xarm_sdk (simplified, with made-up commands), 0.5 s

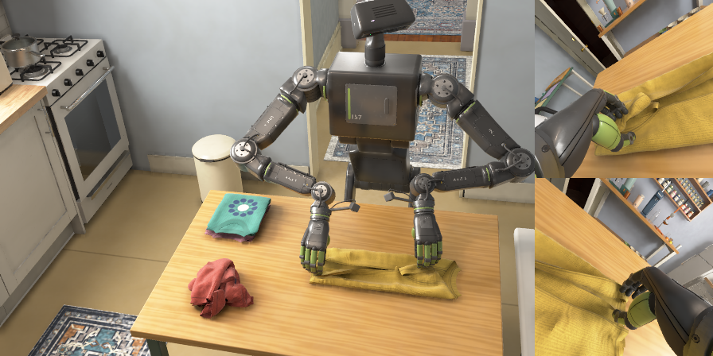R 505 -89 30, 21 0 -98, 98 0 21, 35, tips 15 22 124, 21 72 125, 4 72 125, -12 72 122, -28 74 109. L 432 198 42, 16 -2 -99, -95 -29 -15, 36, tips 15 -21 125, 21 -72 125, 4 -72 125, -12 -72 122, -27 -74 109. Base. Camera 1891 276 1352, -78 -28 -56, -28 95 -9
right.set_servo_cartesian([505.5, -89.3, 30.1, 168.1, 0.2, 90.2])
right.set_gripper_position(312)
right.move_thumb(15.0, 21.7, 124.5)
right.move_index(20.8, 71.6, 125.3)
right.move_middle(3.9, 72.3, 125.3)
right.move_ring(-12.2, 72.3, 121.5)
right.move_little(-27.6, 74.1, 109.4)
left.set_servo_cartesian([431.8, 198.0, 41.6, -171.5, -3.4, -73.8])
left.set_gripper_position(318)
left.move_thumb(15.2, -21.4, 124.5)
left.move_index(20.9, -72.3, 125.2)
left.move_middle(4.0, -72.2, 125.3)
left.move_ring(-12.1, -72.0, 121.6)
left.move_little(-27.4, -74.1, 109.3)
base.move(0.0, 0.0, 0.0)

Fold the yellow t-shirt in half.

right.set_servo_cartesian([487.7, -89.0, 30.1, 175.1, 0.5, 90.2])
right.set_gripper_position(314)
right.move_thumb(15.2, 21.2, 124.7)
right.move_index(20.8, 71.7, 125.3)
right.move_middle(3.7, 72.5, 125.6)
right.move_ring(-12.1, 72.8, 121.5)
right.move_little(-28.0, 74.9, 109.0)
left.set_servo_cartesian([419.1, 191.2, 40.3, -176.0, -1.7, -75.0])
left.set_gripper_position(320)
left.move_thumb(15.1, -20.9, 124.7)
left.move_index(20.9, -73.1, 125.1)
left.move_middle(4.0, -72.5, 125.7)
left.move_ring(-12.1, -72.1, 121.6)
left.move_little(-27.3, -74.2, 109.3)
